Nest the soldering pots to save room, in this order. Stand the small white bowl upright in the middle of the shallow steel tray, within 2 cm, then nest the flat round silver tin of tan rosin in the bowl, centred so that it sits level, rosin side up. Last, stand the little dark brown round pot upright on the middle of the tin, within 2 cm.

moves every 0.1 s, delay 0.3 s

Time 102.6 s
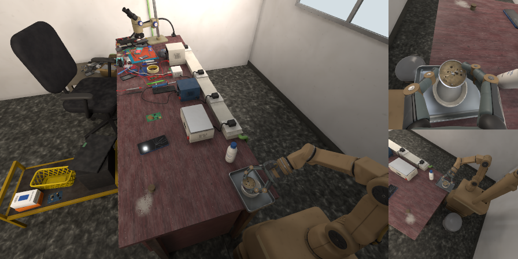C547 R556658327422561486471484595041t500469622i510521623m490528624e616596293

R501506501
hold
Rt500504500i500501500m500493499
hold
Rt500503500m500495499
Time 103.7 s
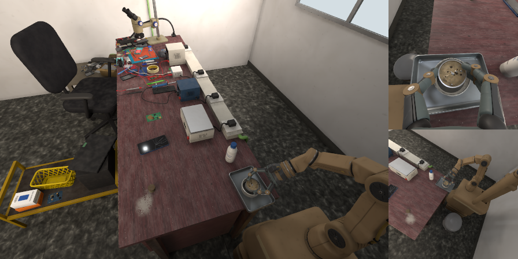C547 R560664328422561488474485595043t500467622i510521623m490529624e616597294

Rt500496500i500512501
Rt500499500
Ri500507500
Rt500502500
hold
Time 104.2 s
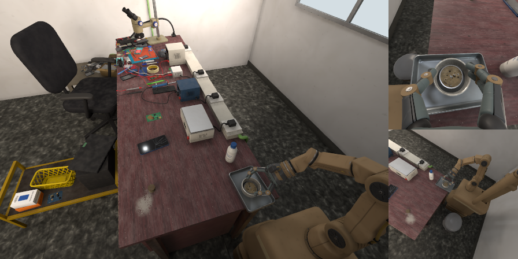C547 R560664328422561488474485595055t500463622i510530623m490534624e616597294

hold
R496488501501501499500t500499500i500501500m500501499
R488477501501503497500t500499500i500501500
R473481500500503496500
R458490499499503495500m500501500
R451496500500504496500
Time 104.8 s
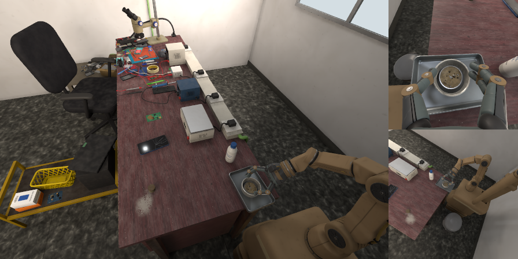C547 R559661329422562489475485596056t500464622i510535623m490535624e617596293

R449498500500505497500
R449500499501506499500
R448501499502507500500
R448500499502508502500
R449500499503508504500
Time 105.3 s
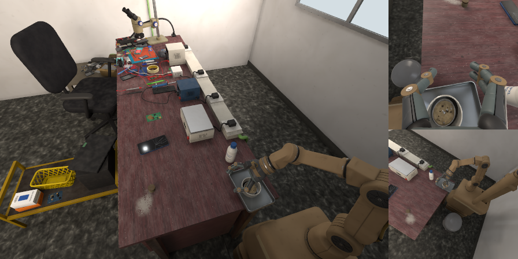C547 R536656328428569495480487597058t500463622i510535623m490536623e610597294

R449500499503508506500
R448501499503508507500
R449501500504508509500
R449501499504507512500
R449502499504507514500
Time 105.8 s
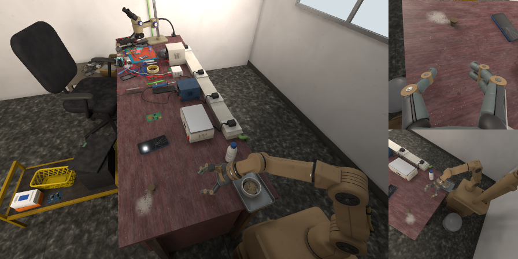C547 R507656327426567508494482598058t500463622i510535623m490536623e594604298

R449505500504506516500
R453509499503504517500
R459512499503502517500
R469512500503501514500
R479512501502501511500
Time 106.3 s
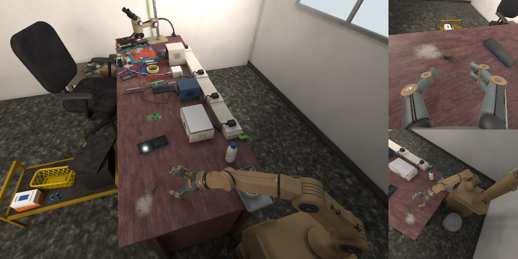C547 R479658327416550522512477596058t500463622i510535623m490536623e576618298

R487510500501500508500
R495506500
hold
hold
R499509502500500501500t500502500i500498500m500498500
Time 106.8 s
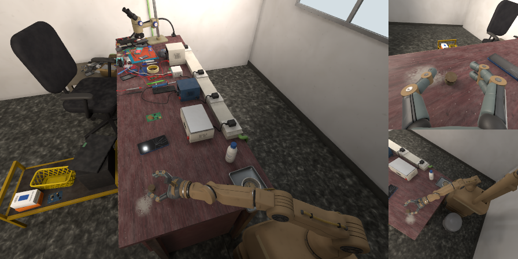C547 R463663327408529526520477595058t500463622i510535623m490536623e566637298

R497517503t500508500i500492500m500492500
R497519503501501502500t500512500i500488500m500488500
R499516503t500512500i500488500m500488500
R500511502500500501500t500512500i500488500m500488500
R500506502t500503500i500498500m500498500
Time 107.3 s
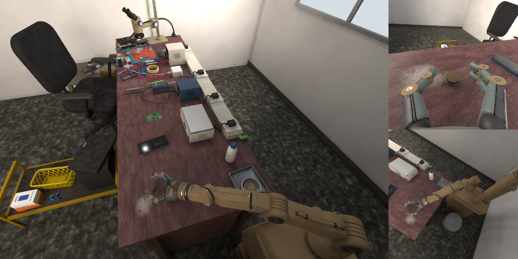C547 R461667327407528526520477595054t500465622i510534623m490534623e565643298

Rt500507498i500495499m500495499
Rt500503500i500497500m500496500
Rt500503500i500498500m500497500
Rt500505499i500496499m500496499
Rt500506498
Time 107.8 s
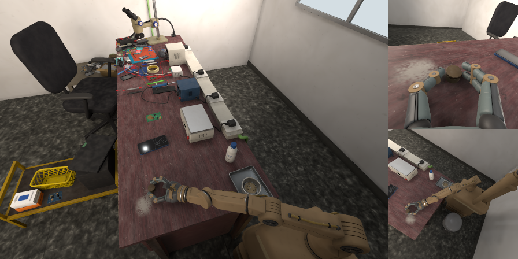C547 R460672328407526527521477595029t500478622i510521623m490522623e564650299

Rt500503499i500499500m500498499
R503499501t500503499i500499500m500496499
R505495500m500495499
R509490498
R518490496t500503499i500499500
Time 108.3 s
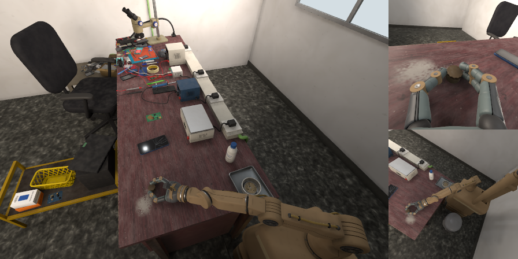C547 R460672328407525527521477595022t500482622i510517622m490520623e564650299

R525493494t500504499i500498500m500495499
R531496492t500505499m500494499
R536498491t500506498i500497499
R538499490t500506498m500492498
R538499490t500506498i500497499m500491498
